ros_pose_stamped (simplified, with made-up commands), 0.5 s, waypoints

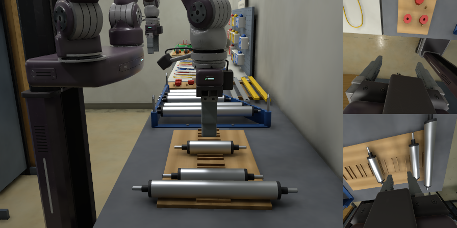R 427 -397 108, 0 1 -100, 12 -99 -1, 40. L 68 546 170, 0 0 -100, 0 -100 0, 94. Base. Camera 489 -1042 325, -20 94 -28, 98 20 -3
right_pose: {position: {x: 0.4267, y: -0.3965, z: 0.1076}, orientation: {x: -0.998, y: -0.061, z: 0.001, w: 0.004}}
right_gripper: {position: 0.0401}
left_pose: {position: {x: 0.0682, y: 0.5462, z: 0.1700}, orientation: {x: 1.000, y: 0.000, z: 0.000, w: 0.001}}
left_gripper: {position: 0.0940}
base: {forward: 0.0000, left: 0.0000, turn_left: 0.000}

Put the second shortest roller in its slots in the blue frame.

right_pose: {position: {x: 0.4389, y: -0.4534, z: 0.1007}, orientation: {x: -0.998, y: -0.060, z: -0.001, w: -0.001}}
left_pose: {position: {x: 0.0682, y: 0.5459, z: 0.1702}, orientation: {x: 1.000, y: 0.000, z: 0.000, w: 0.001}}
base: {forward: -0.0001, left: 0.0000, turn_left: 0.000}
